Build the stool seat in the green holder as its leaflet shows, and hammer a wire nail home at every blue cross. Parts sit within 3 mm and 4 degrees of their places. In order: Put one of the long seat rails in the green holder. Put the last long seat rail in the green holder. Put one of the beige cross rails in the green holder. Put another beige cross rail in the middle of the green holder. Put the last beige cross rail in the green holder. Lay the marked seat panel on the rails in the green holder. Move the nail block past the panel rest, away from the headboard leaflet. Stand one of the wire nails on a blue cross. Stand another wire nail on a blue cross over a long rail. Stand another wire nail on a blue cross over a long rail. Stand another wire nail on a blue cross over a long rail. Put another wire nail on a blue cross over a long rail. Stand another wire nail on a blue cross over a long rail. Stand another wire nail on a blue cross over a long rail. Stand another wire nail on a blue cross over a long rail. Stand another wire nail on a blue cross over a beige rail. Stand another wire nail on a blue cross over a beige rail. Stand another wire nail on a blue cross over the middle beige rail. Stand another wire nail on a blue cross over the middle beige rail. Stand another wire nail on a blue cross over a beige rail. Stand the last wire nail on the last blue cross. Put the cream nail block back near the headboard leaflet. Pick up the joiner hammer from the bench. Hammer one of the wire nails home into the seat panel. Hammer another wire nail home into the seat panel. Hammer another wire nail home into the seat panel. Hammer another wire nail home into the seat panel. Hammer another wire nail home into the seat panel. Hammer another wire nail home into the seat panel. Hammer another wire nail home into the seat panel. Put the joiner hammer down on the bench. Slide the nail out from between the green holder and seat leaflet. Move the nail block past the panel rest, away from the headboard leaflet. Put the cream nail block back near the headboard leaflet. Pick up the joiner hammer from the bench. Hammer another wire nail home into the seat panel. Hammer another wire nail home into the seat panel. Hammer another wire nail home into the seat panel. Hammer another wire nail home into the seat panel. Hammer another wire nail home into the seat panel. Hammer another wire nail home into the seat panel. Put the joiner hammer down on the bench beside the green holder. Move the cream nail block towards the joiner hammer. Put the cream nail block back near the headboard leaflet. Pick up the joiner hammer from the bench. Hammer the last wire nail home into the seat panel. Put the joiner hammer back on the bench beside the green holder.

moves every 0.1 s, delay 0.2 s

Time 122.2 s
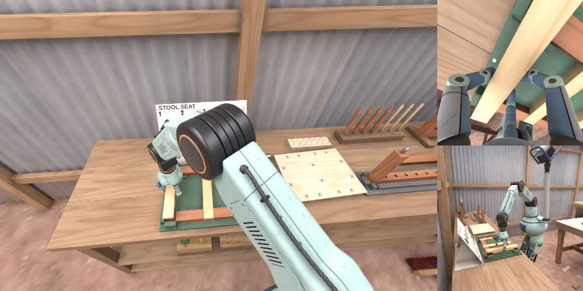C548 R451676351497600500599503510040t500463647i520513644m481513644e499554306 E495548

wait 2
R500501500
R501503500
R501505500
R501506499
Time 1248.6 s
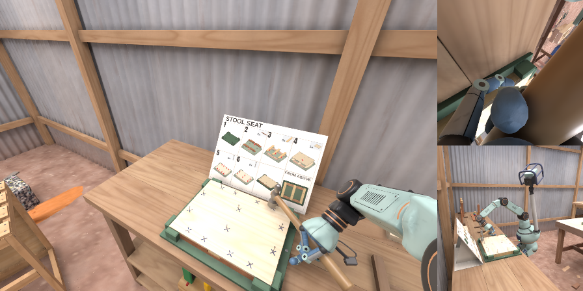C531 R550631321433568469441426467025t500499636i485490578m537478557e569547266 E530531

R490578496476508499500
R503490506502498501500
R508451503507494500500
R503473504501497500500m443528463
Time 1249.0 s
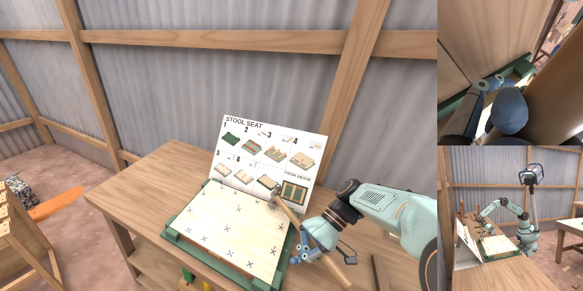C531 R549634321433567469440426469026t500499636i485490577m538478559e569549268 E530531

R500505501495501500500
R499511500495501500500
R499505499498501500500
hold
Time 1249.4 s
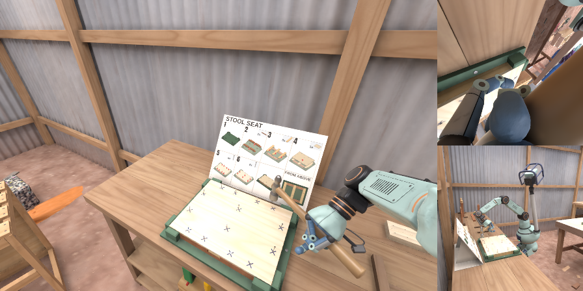C531 R551624323434568468442427464025t500499636i485490578m537478556e569546266 E530531

R500499500
R501499500
hold
hold
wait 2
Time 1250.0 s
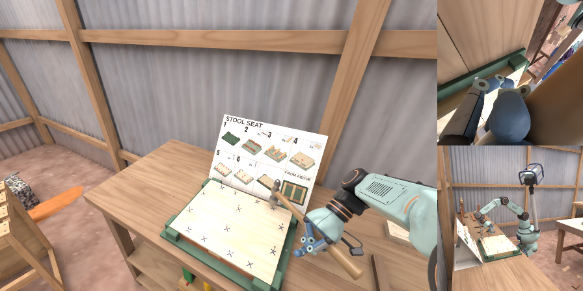C531 R551626322434567466441426468025t500499636i485490578m537478557e569548268 E530531

R505463502513496501500
R507443501518493501500
R498514493498501499500
R487596489476511498500
R495536499492504500500
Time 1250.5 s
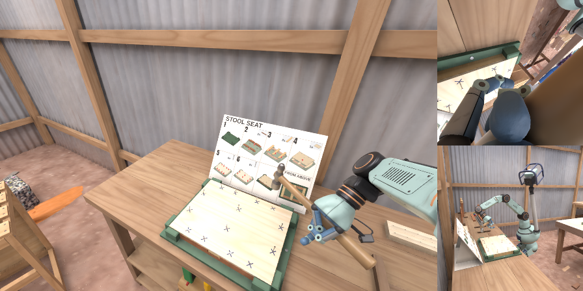C531 R553613323435571472443430456025t500499636i485490578m537478557e568541263 E530531

R511424507521492501500i530523443
R502465501503495500500
R490573492476507498500
R493553497483505499500
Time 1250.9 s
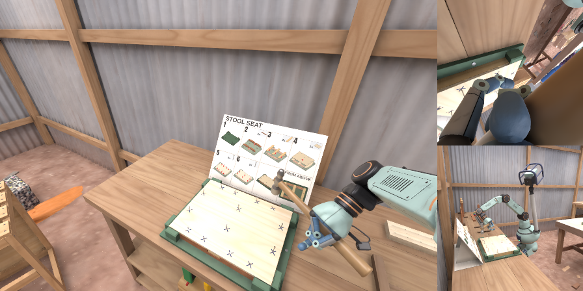C531 R552618322434570473443430457025t500499636i485490578m537479556e569541262 E530531

R509434508517493501500
R505447501507493500500i529524443
R492554493481505498500
R491567496479507499500
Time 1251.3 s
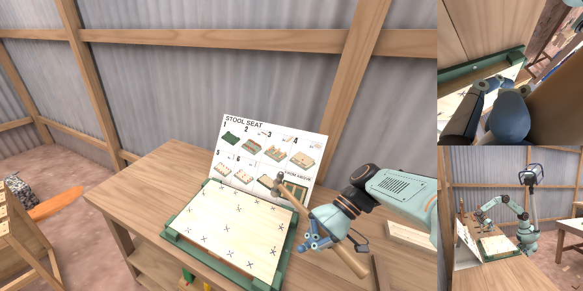C531 R552621322434570472443429459025t500499636i485490578m537478556e569542263 E530531

R506457506511495501500
R508435502511492500500
R496526496488503499500
R490576494477508499500
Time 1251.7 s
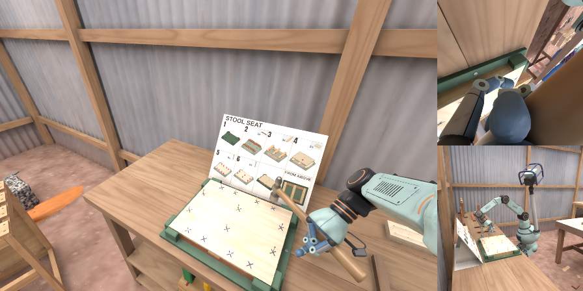C531 R552618322434570473443430457025t500499636i486490578m537478556e569544264 E530531

R502486504503498501500
R510427504515492500500
R498502498493500499500
R489585492474509498500
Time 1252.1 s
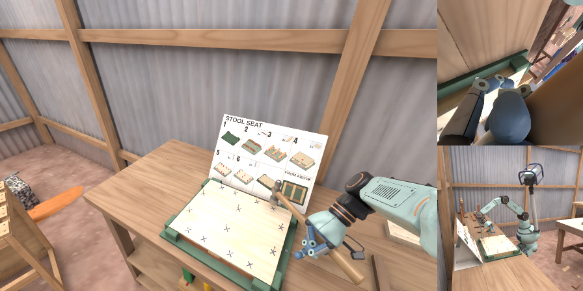C531 R551627321433568471442428463025t500499636i486490578m537478556e569545265 E530531

R497533501489503500500
R509455505509496500500
hold
R501495502496500500500
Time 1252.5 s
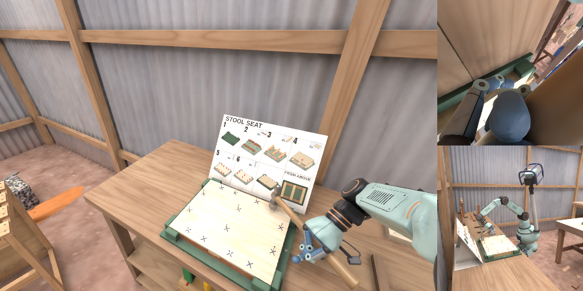C531 R551629321433568471441427464025t500499636i486490578m537478557e570547267 E530531

R499512500494501500500
R499508500497501500500i529524442
R499502499499500500500
hold
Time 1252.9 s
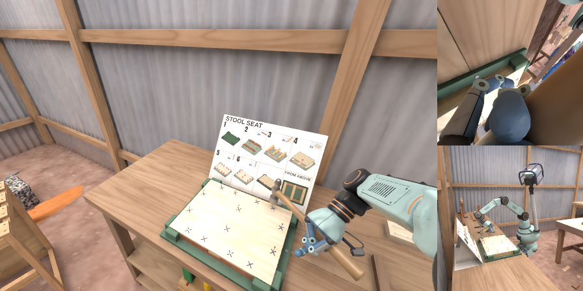C531 R551626322433567467442426467025t500499636i486490578m537478557e570547267 E530531

hold
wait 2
R501499500503500500500
Ri530523442
hold
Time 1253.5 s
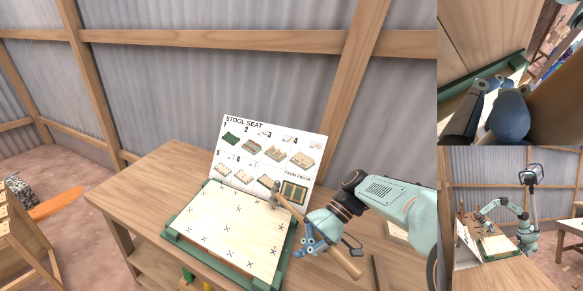C531 R551627322434566465442425468025t500499636i486490578m537478557e570549268 E530531

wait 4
R500499500
hold
hold
R500497500
R500488501
R500479501503499499500
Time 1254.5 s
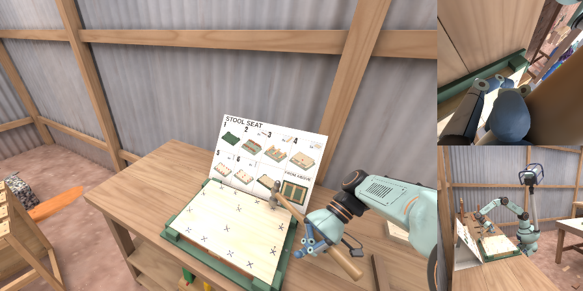C531 R551627322433566466442425468025t500499636i486490578m537478557e570548268 E530531

R498479503502493499500
R495484507500488499500
R494491509499486498500
R494494508499485498500
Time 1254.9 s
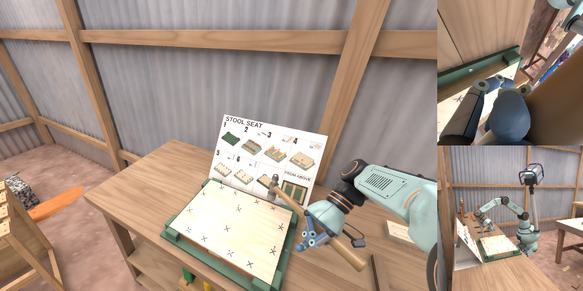C531 R550619323437567461443426464025t500499636i486490578m537478557e568547268 E530531

R496496506500488499500
R497497505501492500500
hold
hold
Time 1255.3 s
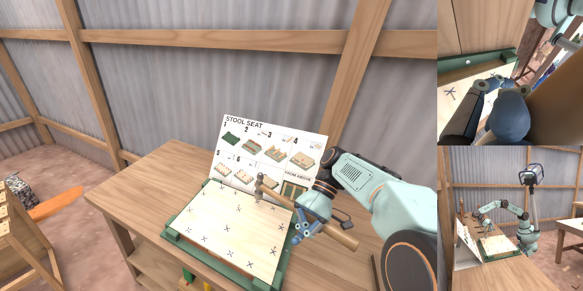C531 R549617325448567448448426457025t500499636i486490578m537478557e565556274 E530531

R500498500502500501500
hold
R500499501i530522442
B507500500
B516500500
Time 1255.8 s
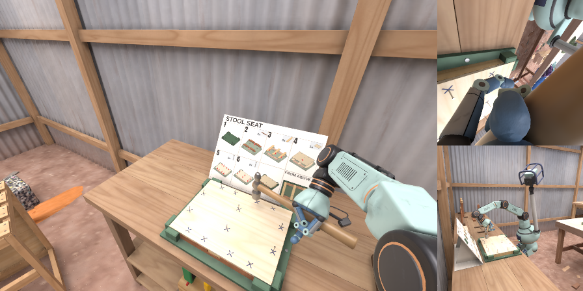C531 R548617326449567446449426456025t500499636i486490578m537478557e564558276 E530531

B520500500
B512500500
R500498499
hold
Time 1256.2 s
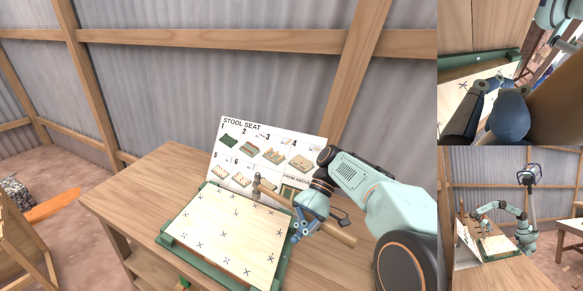C531 R548617325448567446450426456025t500499636i485490578m537478557e563558274 E530531

hold
hold
hold
R500499500502500501500
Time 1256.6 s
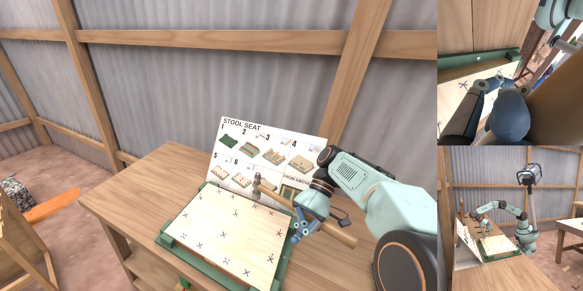C531 R548617326449567446449426456025t500499636i485490578m537478557e564558276 E530531

hold
hold
hold
R500502503502500500500
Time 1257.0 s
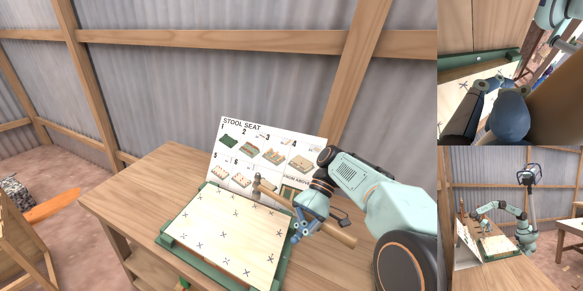C531 R548617326448566446450425456025t500499636i485490578m537478557e564558276 E530531

R500505506502499499500
hold
hold
hold
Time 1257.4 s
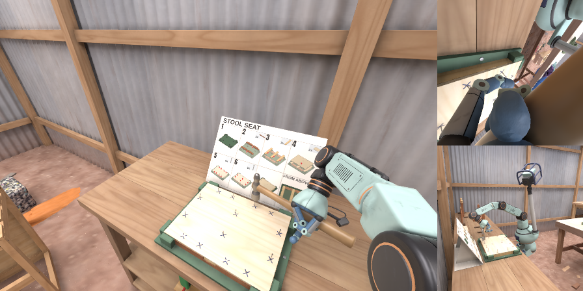C531 R548619327450567445449426456025t500499636i485490578m537478557e564560277 E530531

hold
hold
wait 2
R500454500513504498500
R499427499520507497500
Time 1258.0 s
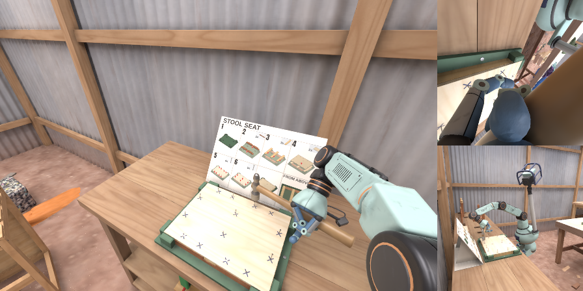C531 R548619327450567445449426456025t500499636i485490578m537478557e563560277 E530531

R495493493506504500500m443529463
R492587494484500505500
R497552502490499503500
R506440505514501498500
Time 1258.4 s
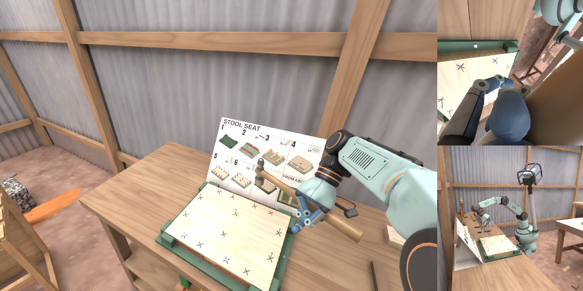C531 R547613327448572454445430454025t500499636i485490578m537478557e563548271 E530531

R505431499i530522442
R497533495495499502500
R494583499484498504500
R501498504501500500500
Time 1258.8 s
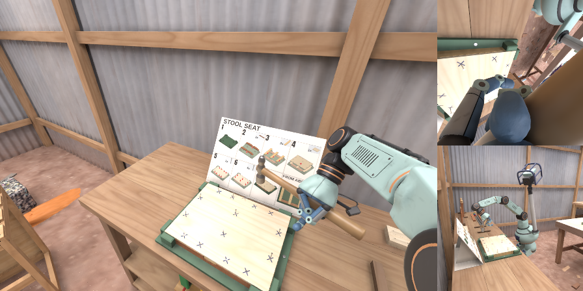C531 R547607327448574457445433451025t500499636i485490578m537479557e563547271 E530531

R507416503519501496500i530523442
R502475497508500499500
R493579496486499505500
R496553501490500504500
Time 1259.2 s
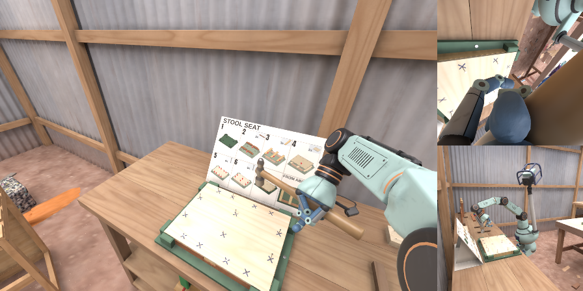C531 R548604327449575458444434450025t500499636i485490578m537479556e563548271 E530531

R505442505514501498500
R505432500
R497532495496499501500
R494583498483499504500
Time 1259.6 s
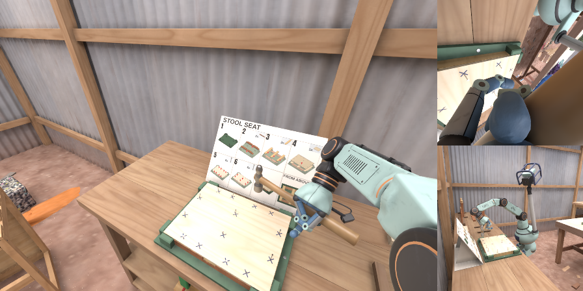C531 R547612326447571453446429454025t500499636i485490578m537479556e563551271 E530531

R501500503500500501500
R507416504520501497500
R501476497508500499500
R493579495485499504500
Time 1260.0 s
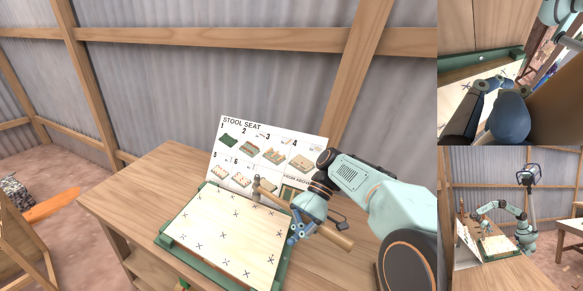C531 R547613326447570452446429455025t500499636i485490578m537479556e563555273 E530532

R496553501490499503500
R506439506514501497500
R505434500513501496500
R497533495494499502500
